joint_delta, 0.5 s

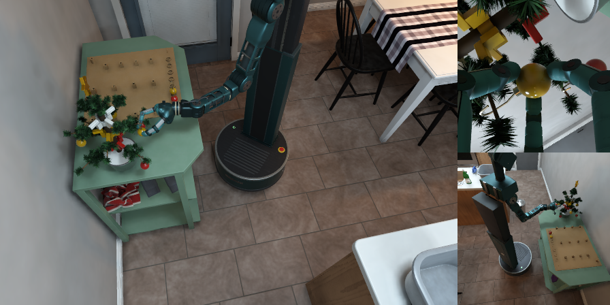R joints 18 15 84 -90 -36 -37, 644 -252 1015, 91 -32 -24, 18 86 -47, 33, tips 0 -25 152, 21 12 152, -22 13 153. Torso joints 720. Base. Camera 1129 412 2048, -47 -25 -85, -50 87 2

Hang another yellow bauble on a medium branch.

R504497472457502552485t500508497i489493495m511492495 B500500500
